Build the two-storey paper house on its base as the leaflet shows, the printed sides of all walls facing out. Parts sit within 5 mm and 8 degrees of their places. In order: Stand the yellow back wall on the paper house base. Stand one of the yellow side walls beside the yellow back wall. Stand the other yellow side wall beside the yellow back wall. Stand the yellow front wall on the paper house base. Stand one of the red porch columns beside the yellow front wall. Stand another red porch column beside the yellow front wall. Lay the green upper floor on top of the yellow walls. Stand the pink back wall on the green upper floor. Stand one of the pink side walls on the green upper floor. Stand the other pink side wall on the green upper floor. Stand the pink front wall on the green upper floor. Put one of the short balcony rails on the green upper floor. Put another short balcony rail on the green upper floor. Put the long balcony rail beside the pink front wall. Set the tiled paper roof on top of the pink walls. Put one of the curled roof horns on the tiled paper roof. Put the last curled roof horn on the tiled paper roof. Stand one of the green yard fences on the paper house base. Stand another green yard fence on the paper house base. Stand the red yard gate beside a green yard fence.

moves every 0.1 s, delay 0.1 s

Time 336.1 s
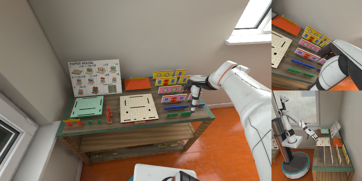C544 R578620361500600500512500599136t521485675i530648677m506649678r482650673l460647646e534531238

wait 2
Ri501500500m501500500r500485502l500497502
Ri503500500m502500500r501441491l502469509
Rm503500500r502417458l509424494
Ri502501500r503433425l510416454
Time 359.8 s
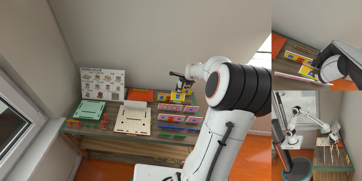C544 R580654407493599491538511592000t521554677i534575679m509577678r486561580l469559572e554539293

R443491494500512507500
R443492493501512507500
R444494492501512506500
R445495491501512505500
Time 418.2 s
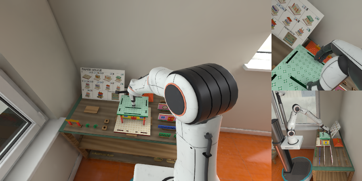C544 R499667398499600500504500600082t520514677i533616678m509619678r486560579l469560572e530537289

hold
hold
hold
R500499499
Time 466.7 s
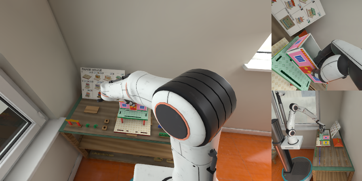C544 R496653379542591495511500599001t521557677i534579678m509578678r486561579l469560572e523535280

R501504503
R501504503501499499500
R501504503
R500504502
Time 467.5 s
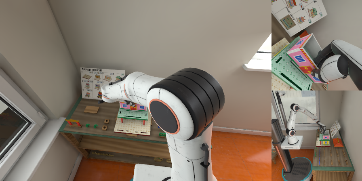C544 R496657381543590497509499600001t521557677i534579678m509578678r486561579l469560572e521537283

R501504499
R501504499
R501504499
R501503499
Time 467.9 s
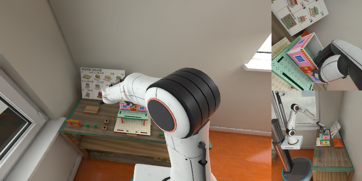C544 R496660381543590497509499600001t521557677i534579678m509578678r486561579l469560572e520537284

hold
hold
R501499500t501512496i499494498m499493497
R501498501t500503499i500498499m500498499
Rt500499500i500501500m500501500
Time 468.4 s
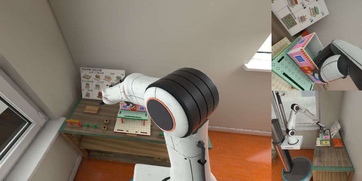C544 R496660381543590497509499600001t521556677i534579678m509578678r486561579l469560572e520537284

Rt500499500i500502500m500502500
Rt500499500i500502500m500502500
Rt500498500i500502500m500502500
Rt500494500i500505500m500504500r500499502l500499502
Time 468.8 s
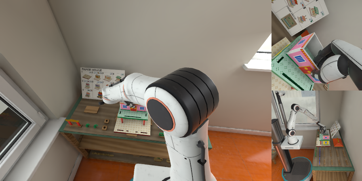C544 R496660382543590497509499600006t521554677i534581678m509581678r486561579l469560572e520537284

Ri500503500r501495505l501497507
Rr500498509l501498505
R501497500t500496500i500502500m500503500r500499505l501498507
R501494500t500492500i500508500m500508500r500500503l501499506
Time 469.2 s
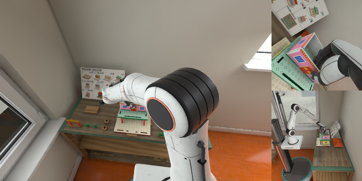C544 R496660382543590497509499600015t521548677i534585678m509585678r486557587l469557578e520537284

R501487499t500492500m500508500r500500503l501498504
R501478499r500500503l500500502
R509474498499498502500r500500503l500500502
R525475498497496505500r500500503
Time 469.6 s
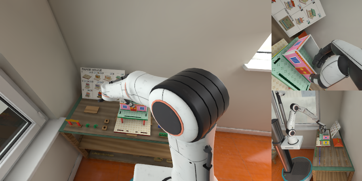C544 R497653382543590498509499600031t521540677i534593678m509593678r486557590l469556584e522536282

R541480498495494508500r500500503
R553488497493492510500l501500500
R556495496494492511500
R556499495495493511500
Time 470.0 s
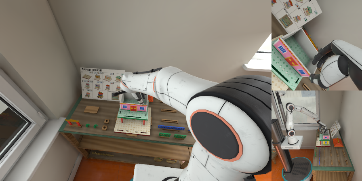C544 R515647381532595494498508600031t521540677i534593678m509593678r486557593l470556585e534531271

R552502494496496510500
R551505493498498509500
R550508492499500508500
R548510491501503508500
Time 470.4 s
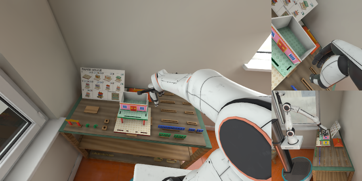C544 R537648378517598491490511599032t521540677i534593678m509593678r486557593l470556585e541530263

R547514490501504507500
R546516488502505506500
R543518488502506506500
R543521487501506505500
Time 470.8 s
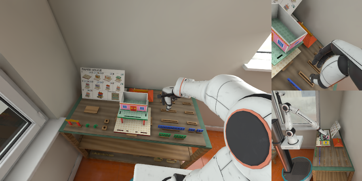C544 R556655374505600492495508600032t521540677i534593678m509593678r486557593l470556585e543530262

R542524488501506504500
R543526488500506504500
R544527487499506504500
R544529486500505504500
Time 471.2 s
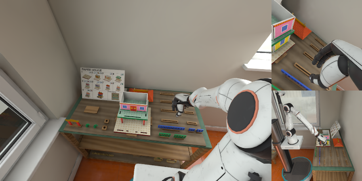C544 R575666368496600492504508600032t521540677i534593678m509593678r486557593l470556585e548531268

R544531486501504505500
R544532485501504505500
R543532485502503505500
R541531484504502505500
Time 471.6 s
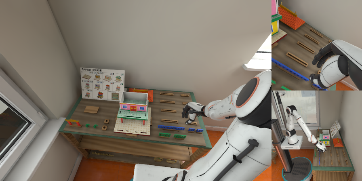C544 R594680362486599494509507599032t521540677i534593678m509593678r486557593l470556585e561535279

R537529484505502505500
R529522487505501504500
R518513492504501502500
R507505497502501500500
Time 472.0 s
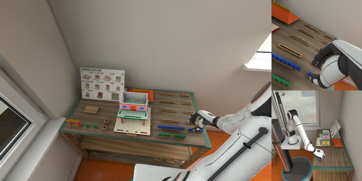C544 R608691356478598501511501599032t521540677i534593678m509593678r486557593l470556585e578543285

hold
hold
hold
hold
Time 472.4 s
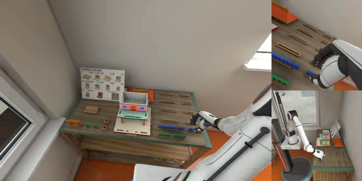C544 R609692356479598502511500599032t521540677i534593678m509593678r486557593l470556585e580544285

hold
R498500499
hold
hold
hold
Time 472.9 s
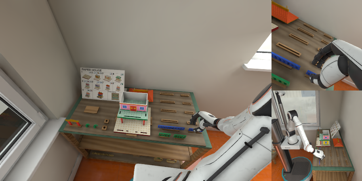C544 R609692356479598502512500599032t521540677i534593678m509593678r486557593l470556585e580544285

R501503498t500506500i500496500m500495500
R502509498500499499500i500495500
R501516498t500506500i500495500m500494500
R500519499t500506500i500495500m500494500
R500516499t500505500i500495500m500494500
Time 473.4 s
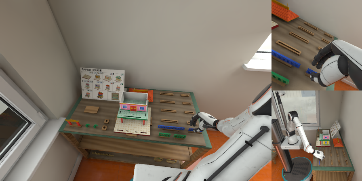C544 R609696356480598502510500599021t521546677i534588678m509588678r486557593l470556585e582546287

R500510499t500506500i500495500m500494500
R499504499t500506500i500495500m500494500
Rt500506500i500495500m500494500
Rt500506500i500494500m500494500
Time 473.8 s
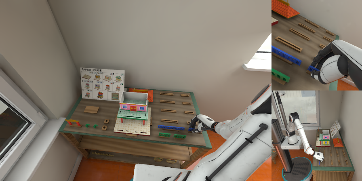C544 R609702355480598502511500599006t521553677i534582678m509580678r486557593l470556585e585549289

Rt500502499i499499500m500498499
Rt501509496i499497498m500496497r500500499l500500498
Rt502516494i498494497m499493496r500500496l500500496
Rt502520492i498491496m499491495l501500496
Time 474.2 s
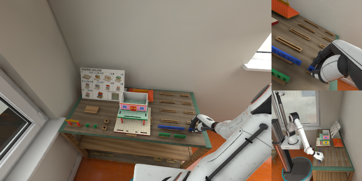C544 R609701355480598502511500599002t521555677i534579678m509578678r486557593l470556584e585549289

Rt502519494i498491497r500500496l501501496
Rt502518494r500500496l501501496
Rr499500496
Rr499501496l500501497
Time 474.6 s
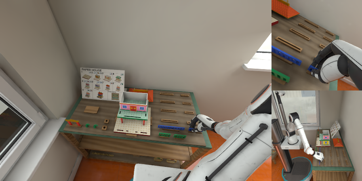C544 R609701356480598502511500599001t521556676i534579678m509577678r487557588l470557579e585549289

Rr500501496l500501497
hold
R500492500r500501497l500501497
R499483500500501500500
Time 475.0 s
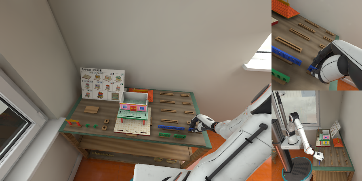C544 R609701356480598502511500599001t521556676i534579678m509577678r486557583l470558575e585549289

R495471500499502500500r499502498l500501498
R489463500498502501500
R480459502496505502500
R470459503495507503500r500502499
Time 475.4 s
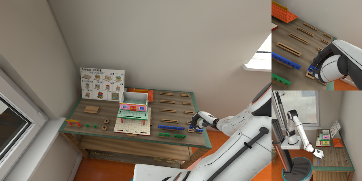C544 R607690356479598502513501599001t521556676i534579678m509577678r486559580l469559573e577542284

R463464504494508504500
R461470504493509504500
R461475505494508504500
R459477506494507503500
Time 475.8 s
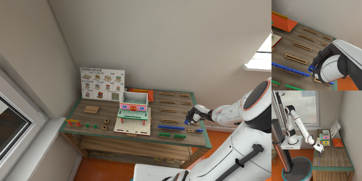C544 R592674357475597497526510596001t521556676i534579678m509577678r486561580l469559572e560533274

R459480506495507503500
R460480506496506503500
R459481506496505502500
R459482507496504501500
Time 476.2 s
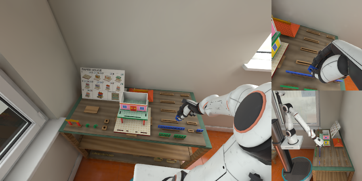C544 R575665360470595493535518592001t521556676i534579678m509577678r486561580l469559572e548530265

R459482508496504500500
R459482508497504500500
R460484507498504499500
R460486506498504498500
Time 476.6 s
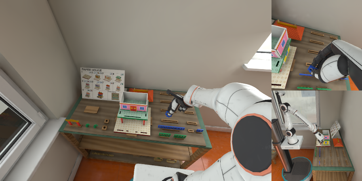C544 R556657363471595490541522588001t521556676i534579678m509577678r486561580l469559572e543529258

R460488505498505498500
R460490504498506497500
R459493504499508497500
R461495503499509497500
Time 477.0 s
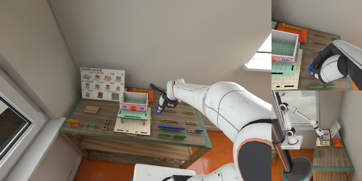C544 R538652366475596489550522584001t521556676i534579678m509577678r486561580l469559572e542529254

R459497500499512497500
R457498499499515497500
R453501498499519497500
R450505497499522496500
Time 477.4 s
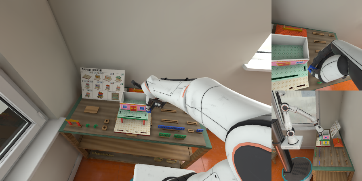C544 R520651367479598493566519573001t521556676i534579678m509577678r486561580l469559572e541529258

R450508497500524497500
R451511498501526497500
R451513500502527497500
R451516503503528497500
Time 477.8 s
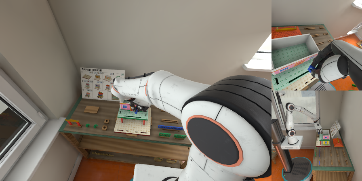C544 R499653366485599502589513544001t521556676i534579678m509577678r486561580l469559572e530532273

R454518506505527497500
R457519509506526496500
R465517510506522496500
R475515510506515497500
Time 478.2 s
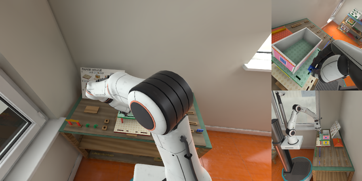C544 R478660370495599515600504504001t521556676i534579678m509577678r486561580l469559572e510543289

R487509507504509498500
R496503502t501517494
hold
R502500499
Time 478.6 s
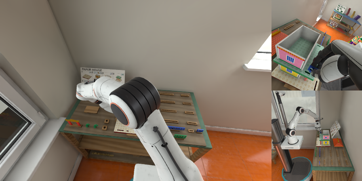C544 R471664373503598521599499488001t521556676i534579678m509577678r486561580l469559572e500552295

hold
hold
hold
R502499500
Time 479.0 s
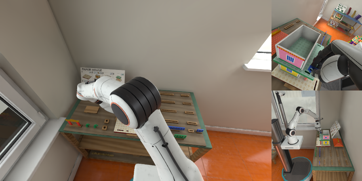C544 R471665373502598521599500489001t521556676i534579678m509577678r486561580l469559572e500551295

hold
hold
R501500500
R500504505500498497500
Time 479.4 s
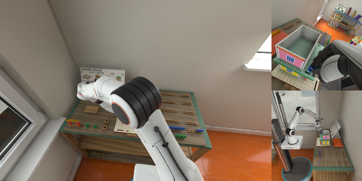C544 R472665373502598521599500489001t521556676i534579678m509577678r486561580l469559572e501551295

R500509510500497495500
R499507507
R501502502
R501498499501500500500
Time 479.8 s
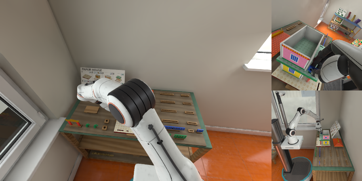C544 R472667376506598521600495492001t521556676i534579678m509577678r486561580l469559572e498555298

R501499499
hold
R500501499
R500502499501501499500
